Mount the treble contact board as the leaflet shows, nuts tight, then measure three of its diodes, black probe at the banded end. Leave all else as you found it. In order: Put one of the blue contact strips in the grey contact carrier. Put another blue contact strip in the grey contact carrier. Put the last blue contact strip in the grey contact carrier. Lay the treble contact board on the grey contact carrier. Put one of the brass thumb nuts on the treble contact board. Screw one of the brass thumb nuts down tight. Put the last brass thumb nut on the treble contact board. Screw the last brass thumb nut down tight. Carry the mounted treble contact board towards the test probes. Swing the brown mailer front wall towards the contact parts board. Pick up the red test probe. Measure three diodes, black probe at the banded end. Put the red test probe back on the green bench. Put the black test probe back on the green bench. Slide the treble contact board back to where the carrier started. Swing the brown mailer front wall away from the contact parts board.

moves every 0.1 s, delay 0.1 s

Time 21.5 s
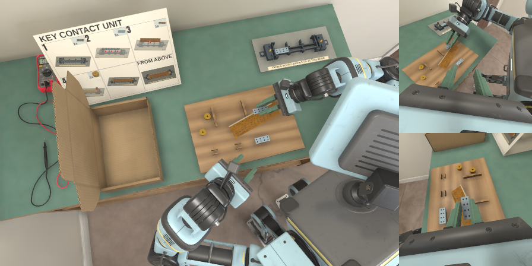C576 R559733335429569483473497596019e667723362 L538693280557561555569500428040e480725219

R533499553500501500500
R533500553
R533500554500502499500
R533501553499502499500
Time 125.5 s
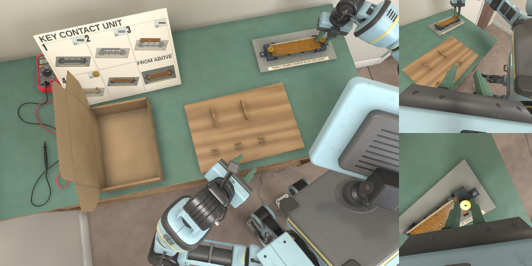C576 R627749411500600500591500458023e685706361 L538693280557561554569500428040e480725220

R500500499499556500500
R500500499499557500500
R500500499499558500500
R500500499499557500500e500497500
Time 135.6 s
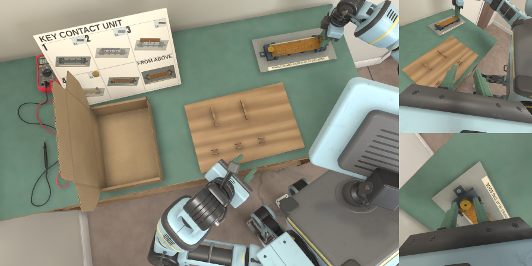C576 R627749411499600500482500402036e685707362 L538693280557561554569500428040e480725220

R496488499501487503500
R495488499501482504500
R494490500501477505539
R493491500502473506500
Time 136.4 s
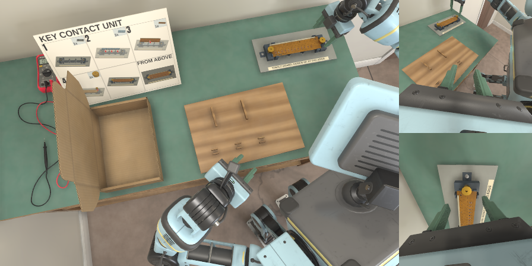C576 R622741411485599500548507412075e686706361 L538693280557561554569500428040e480725220

R493494500506471506500
R493495500506471505500
R493496501507470505500
R493496501507470505500
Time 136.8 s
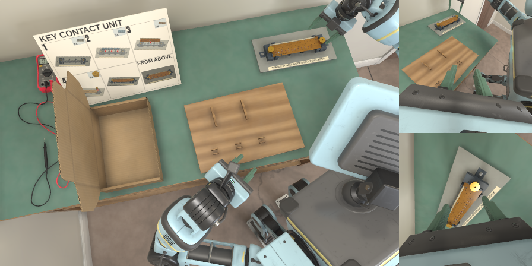C576 R618739411476597500580520443075e687706361 L538693280557561554569500428040e480725220

R493496501507471505500e501498499
R493497501508471506500
R493497501509471506500
R493498500509471505500
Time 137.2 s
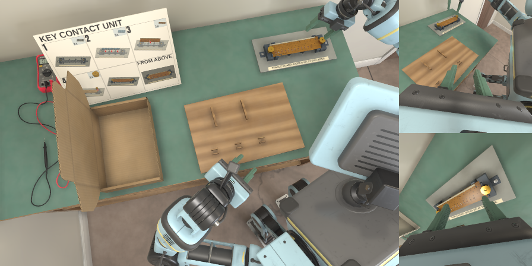C576 R615737411467594498594533492075e687707361 L538693280557561554569500428040e480725220

R492499500510471505500
R492499500510471506500
R492499499510472506500
R492500498511472506500
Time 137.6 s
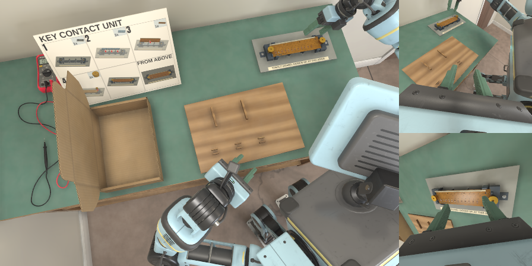C576 R612736411461592496586538533075e686708361 L538693280557561554569500428040e480725220

R492501498511472507500
R491501498512472507500
R491501497512473507500
R490501496513473508500
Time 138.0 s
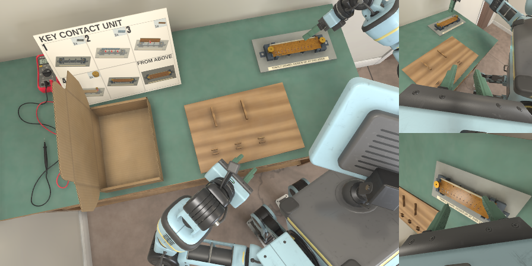C576 R608737410453588494560537571075e686710361 L538693280557561554569500428040e480725220

R490502496513473508500
R491502496514474508500
R490503495514475509500
R490504495514475509500
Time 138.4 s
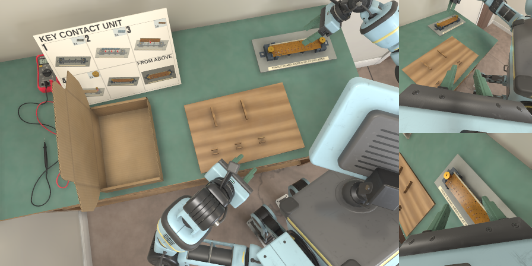C576 R603738408444582490516523596075e687714361 L538693280557561554569500428040e480725220

R491505495514477508500
R492506495512481507500
R494508496510485506500
R495509497507489505500
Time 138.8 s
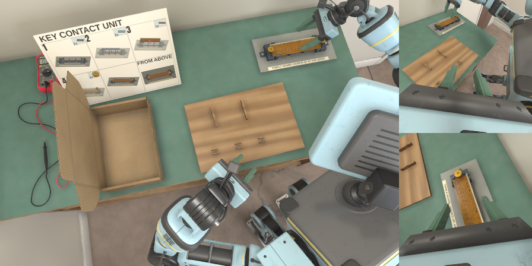C576 R600740406439578487487506599075e687717361 L538693280557561554569500428040e480725220

R498508499504494503500
R499505500502497501500
hold
hold
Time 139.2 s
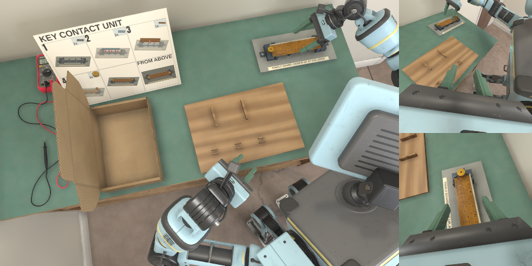C576 R599743405437577486479500598075e687719360 L538693280557561554569500428040e480725220

hold
R500512500500501500495e504501499
R499523500
R500525500
R500520500
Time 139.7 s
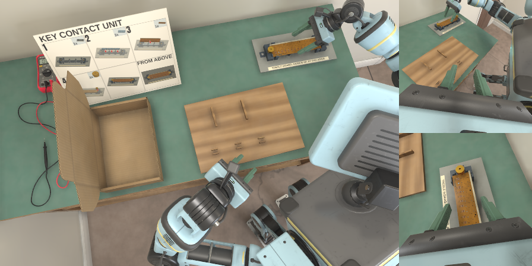C576 R599749405437577487479500598070e688722360 L538693280557561554569500428040e480725220

R500512500
R500505500
hold
hold
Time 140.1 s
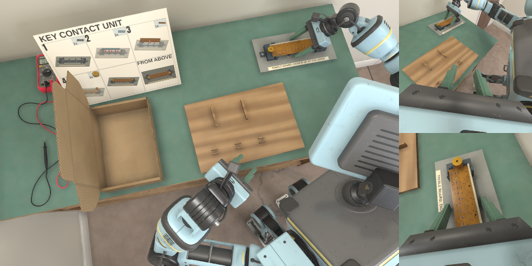C576 R599754405437577487479500598070e688723359 L538693280557561554569500428040e480725220

R500500500500500501460
R500500500500500501460
R501500500500500500460
R500499499500500500460
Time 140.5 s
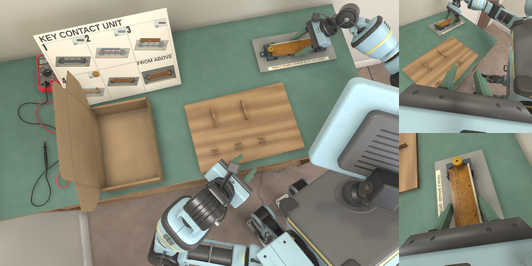C576 R599754405437576487480500598053e689723359 L538693280557561554569500428040e480725220

R500499499500500500490
R500496499500500500490
R500491499500500500490
R500485499
R500477499
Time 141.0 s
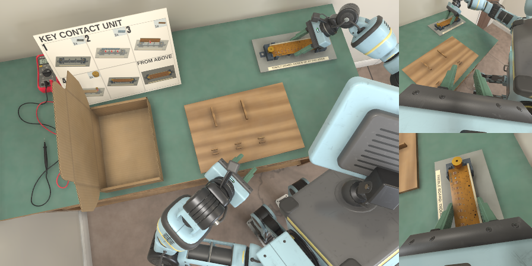C576 R599754405437576487480500598053e689723359 L538693280557561554569500428040e480725220

R500469500500500500500
R500467500
R503471500
R503482499
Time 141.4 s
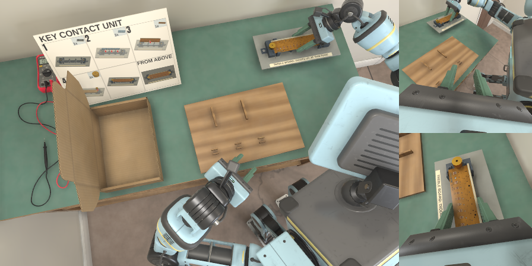C576 R599746405438577487480501598053e687720360 L538693280557561554569500428040e480725220

hold
hold
hold
hold
R501490499500500502500
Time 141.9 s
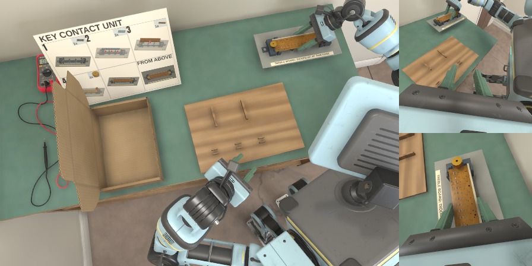C576 R599745405438577487480500598053e688719360 L538693280557561554569500428040e480725220

R501489498
R501489498
hold
hold
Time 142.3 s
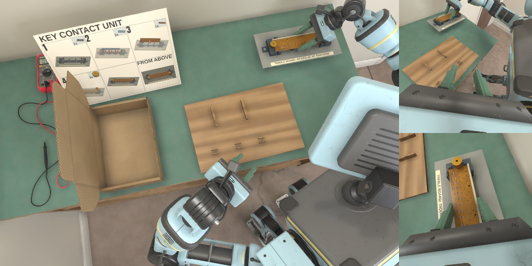C576 R599744405437577487480501598053e688719360 L538693280557561554569500428040e480725220

hold
R506487497 L492503502498497500500
R511481496 L483506506496494501500
R515477495 L476510508495491501500
R517475494 L470514511494488501500
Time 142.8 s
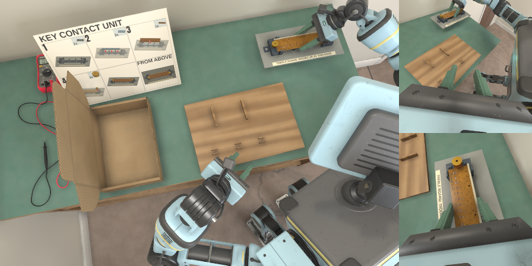C576 R602741404438577486480501598053e691718359 L533695283553564555573497432040e480725217

R520473493 L463518514493486501500
R524471492500499502500 L457520517493484502500
R528470491500498502500 L453522518494481503500
R532472490501497502500 L452521518495480503500
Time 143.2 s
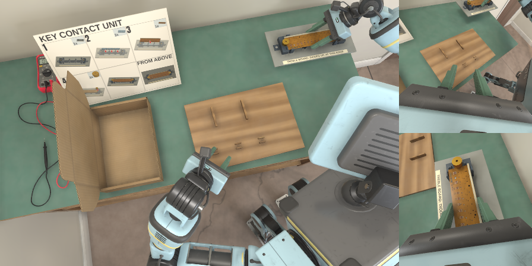C576 R611733401437577485478501598053e698715357 L516704290540571558587492451040e480726212

R537475490501495502500 L450520518496479504500
R540480491500493502500 L449518517497479504500
R539482493500494502500 L448517518499478504500
R535481494501496501500 L448516518501478504500
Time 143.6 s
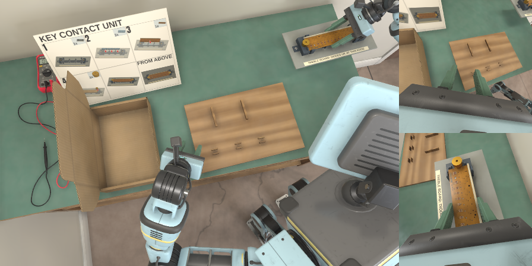C576 R625727398438576481471500596053e705713354 L497712297520576562597494476040e480726210

R531481494501496501500 L450515516502479504500
R527483494500497502500 L455514514503481503500
R524487495500498502500 L461514512503484502500
R521488495500498501500 L469514510503487502500
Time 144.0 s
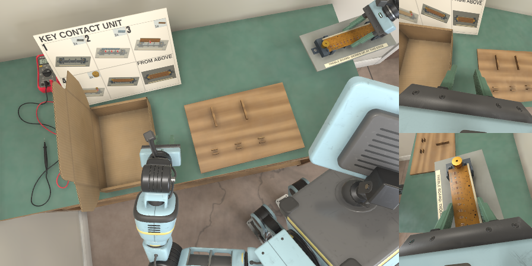C576 R638722396439576477464499593053e712711350 L475719304496575566600499507040e480727209

R516489496500498501500 L480513507502491501500
R512490496 L488513503502495501500
L494508500
R503492499
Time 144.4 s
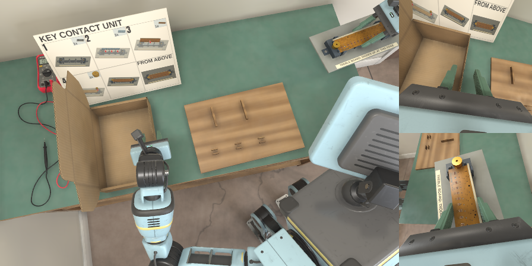C576 R646721395439576476462499592053e716711347 L465726308486573567598500521040e481730208

hold
R501492499
hold
hold
L500499498
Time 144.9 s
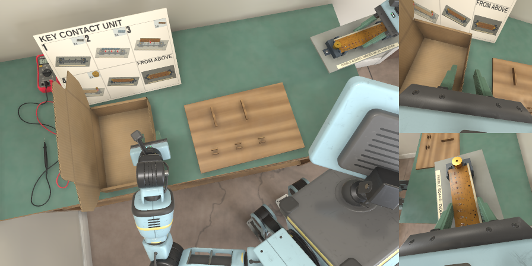C576 R646721395439576476462499592053e716711347 L465726308486573567598500521040e481730208

R501493498 L500499497
hold
hold
hold
L501511502500500500496
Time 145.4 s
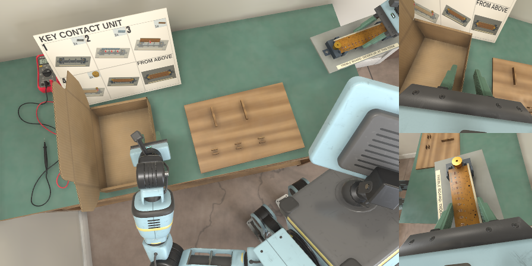C576 R646721394439576476462499593053e716711347 L465726308486573567598500521040e481730208

L501523504
L501528504
L501526501
L500524499
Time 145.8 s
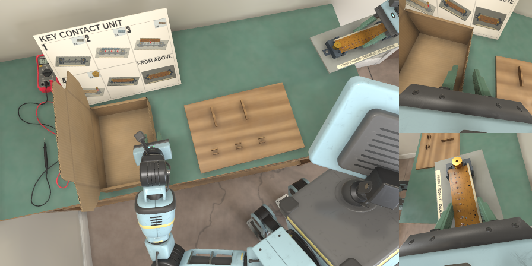C576 R646721394439576476462499593053e716711347 L465735310486573567598500521036e482733207

L499520498
R501493499 L500513499
hold
hold
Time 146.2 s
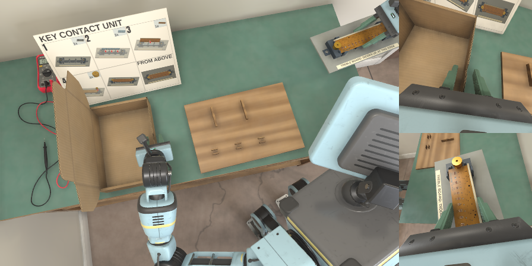C576 R646721394439576476462499592053e716711347 L465743310486573567598500521036e483737204

L500499498500500500464
hold
hold
hold
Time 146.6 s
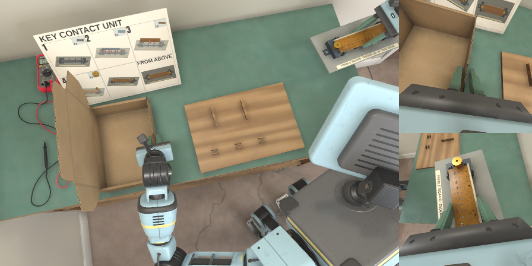C576 R646721395439576476462499593053e716711347 L465743310486573567598500521010e483737204

hold
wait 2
L499495498
L499490498
L500485499
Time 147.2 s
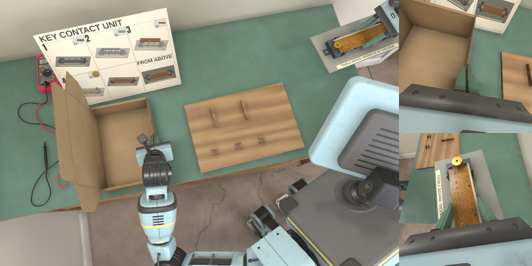C576 R646721395439576476462499593053e716711347 L465742309486573567598500521003e483736205

L500483499
L500481498
L500483498
L500489498
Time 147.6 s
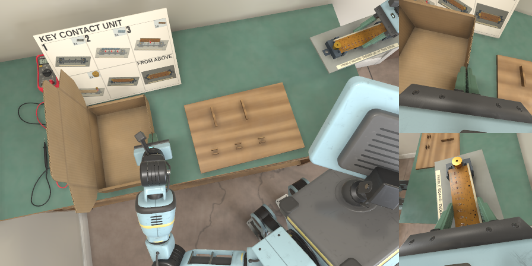C576 R646721395439576476462499593053e716711347 L465735310486573567598499521003e482734207

hold
hold
hold
L507498499500501501500
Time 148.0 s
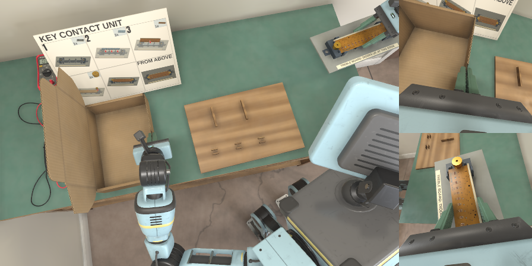C576 R646721395439576476462499593053e716711347 L465733310486573567598500521003e482733207

L515497500500502502500
L522496501500502502500
L527496501500502501500
L532496501500503501500
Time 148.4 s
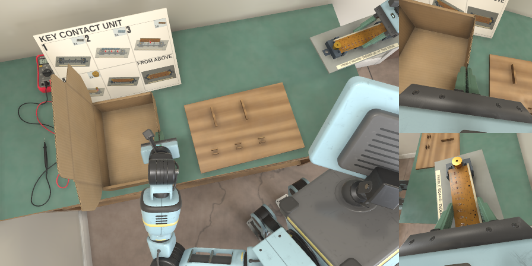C576 R646721395439576476462499593053e716711347 L475732311487573567598501519003e482733209

L537495501500504501500
L543494502501505502500
L548494503501506502500
L551494504500508501500
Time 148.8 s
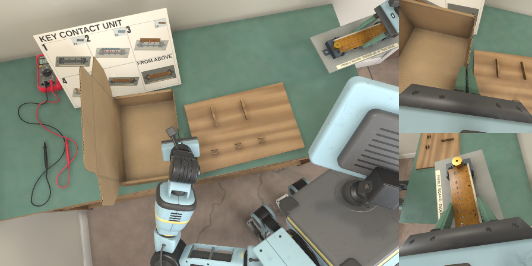C576 R646721395439576476462499593053e716711347 L493730312490573568599503512003e482735214

L553494505500510501500
L555494505500512501500
L555495505500513501500
L555496506500515501500
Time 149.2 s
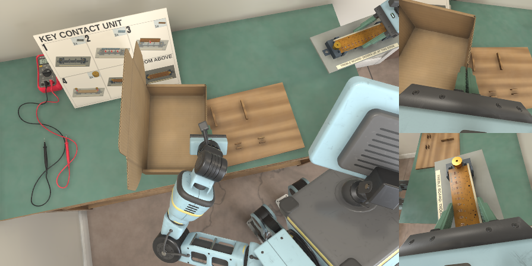C576 R646721395439576476462499593053e716711347 L514728315499573568600504497003e483735223

L553496507500517501500
L549497509500518500500
L545498510501518500500
L539498512501518500500
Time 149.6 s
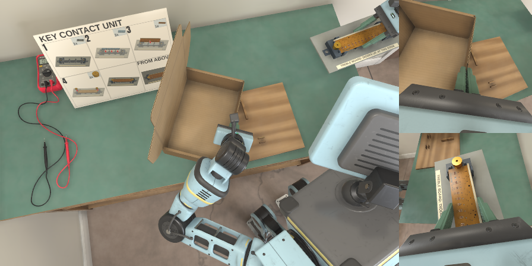C576 R646721395439576476462499593053e716711347 L537727320517573566596504472003e487736238

L533498514500518500500
L528499517500518500500
L524500518501518500500
L520500519501518501500
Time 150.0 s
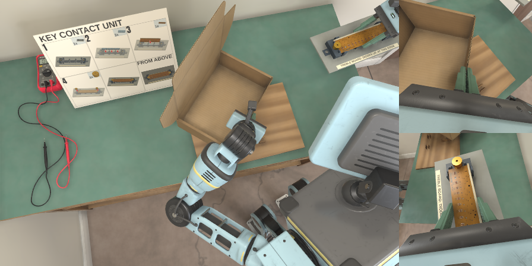C576 R646721395439576476462499593053e716711347 L552727328537573557582503443003e494736251

L516501520501517501500
L513501522501517500500
L510503523501518500500
L508504525501518500500
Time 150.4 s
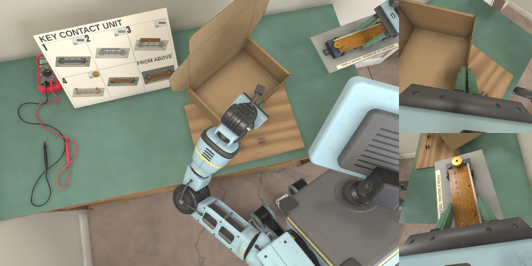C576 R646721395439576476462499593053e716711347 L559728339552573544562503422003e500735261

L506506528501517500500
L504508531501516501500
L501511533501515501500
L497512532501512500500
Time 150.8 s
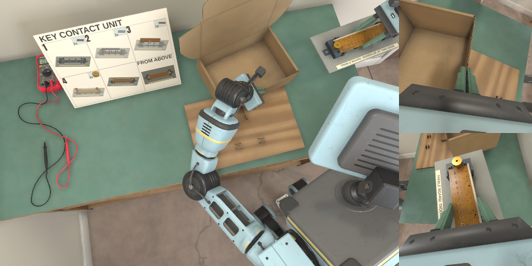C576 R646721395439576476462499593053e716711347 L560731351561573531542503409003e507732269

L494512530501509500500
L492511526501507501500
L493509521502505501500
L494508516502503501500
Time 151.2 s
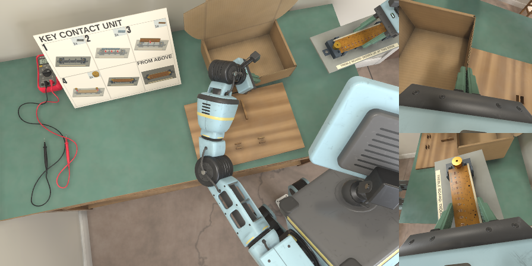C576 R646721395439576476462499593053e716711347 L558737364565573521529502404003e516725279

L495506512501502501500
L497502506
L499499501501500500500
hold
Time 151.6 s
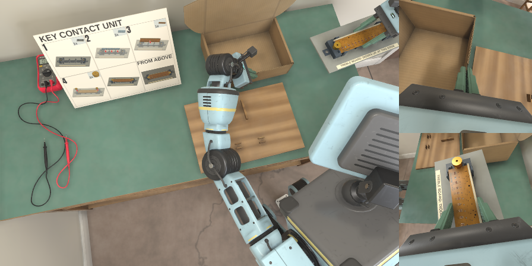C576 R646721395439576476462499593053e716711347 L557739368565573520526503403003e522720283

L499499498
hold
L499501499
L499503500
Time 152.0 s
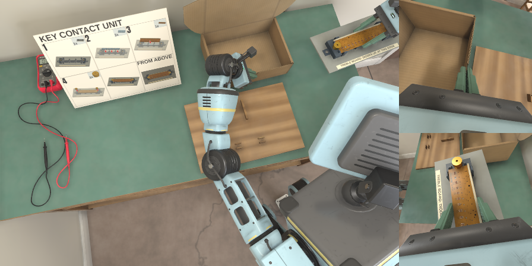C576 R646721395439576476462499593053e716711347 L556740368565573520526503403003e522720283

L500504499
L500503499502500499500
L499503499
L499504499
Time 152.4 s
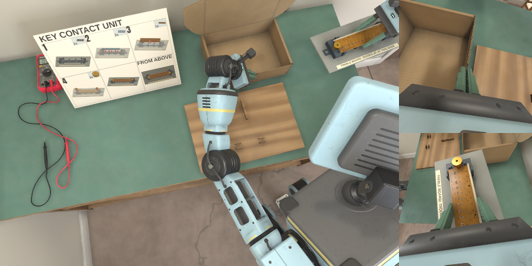C576 R646721395439576476462499593053e716711347 L556742369566573520526504404003e522722283

L499505499
R502493499 L500499498
hold
L500499499
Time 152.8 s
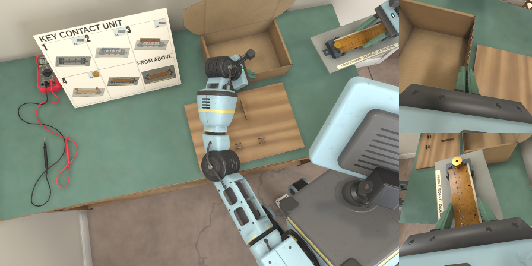C576 R646721395439576476462499592053e716711347 L556742369566573521526504404003e522722282

hold
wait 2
L500499499501500500527
L500499499500500500500
hold
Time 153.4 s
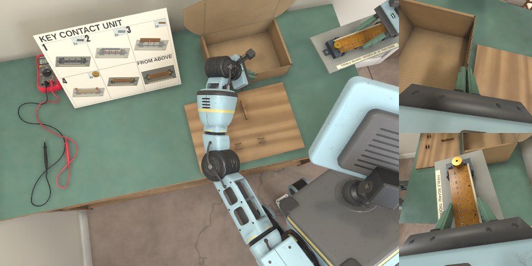C576 R646721395439576476462499593053e716711347 L556742369566572521526504404007e522722282

hold
L499499498500500500506
L499496498
L500490499
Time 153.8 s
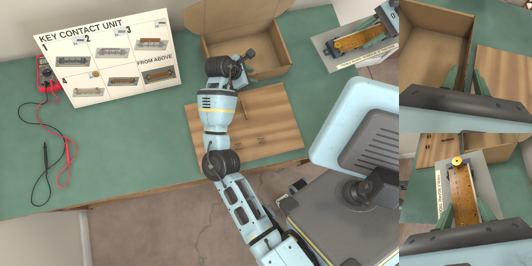C576 R646721395439576476462499593053e716711347 L556742369566573520526503403036e522722283

L500479499
L500468498
L500464498
L500464498
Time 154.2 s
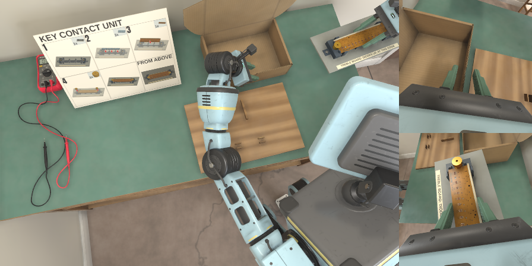C576 R646721395439576476462499593053e716711347 L556732369566573520526503404036e523714284

L500474498
L500488498
hold
hold
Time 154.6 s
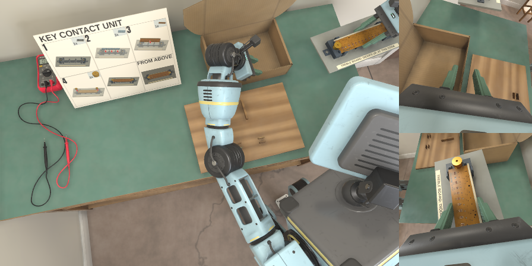C576 R646721395439576476462499593053e716711347 L556724369566573520526503404036e523710285

R500490499 L493497492500496501500
R500487499500501501500 L485494484500492501509
R499484499 L477493477500488502500
R499484499500501501500 L473492472500485502500
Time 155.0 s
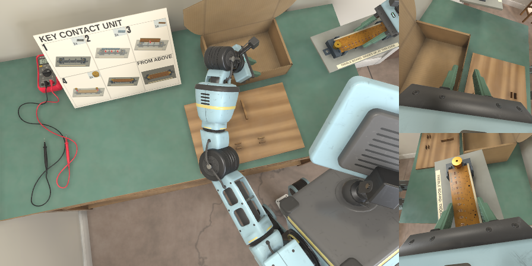C576 R646720395439576476463499593053e716710348 L553723366563574524532503405040e518713281

R499484498 L472493466500482501500
R499483498 L470495461500479501500
R500482497 L471498456501478500500e464523456
R501481498 L471500452503477498500
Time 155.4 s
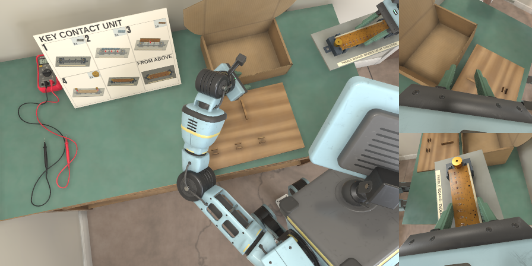C576 R645716395439576476463499593053e714710349 L541720352552575540556504418045e500721266

R503482498500499501500 L472502451504478496500
R503482499 L473502454504479495500
R502485499 L475502461504482494500
R502485499 L477501467504485494500
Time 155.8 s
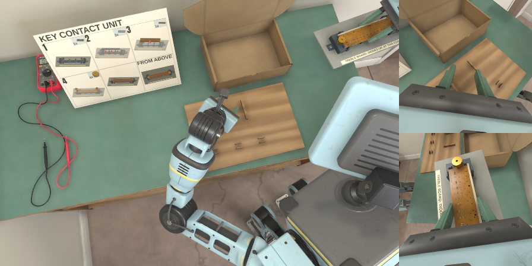C576 R645711394440576476462500593053e712708350 L528721329537570562583505445045e486732236

R503486499 L481500475503489495500
R503487499 L485500481502493495500
L491500489501496497500
hold
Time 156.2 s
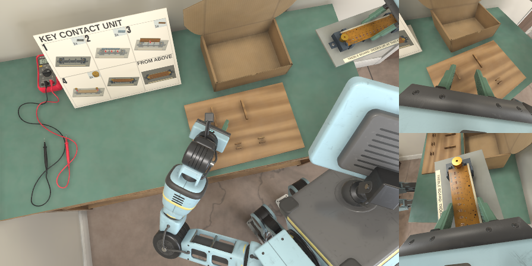C576 R646709395440576476462499593053e711708350 L521721320532564569591500458045e483735225

hold
L500499498
L500499498
hold
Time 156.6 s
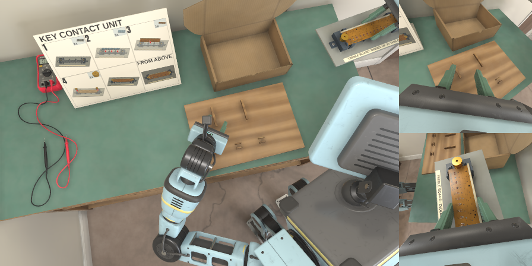C576 R646709395439576476463499593053e711708350 L520721319531564570591500459045e483735224

hold
R501492499 B500501500
hold
B501502501
hold
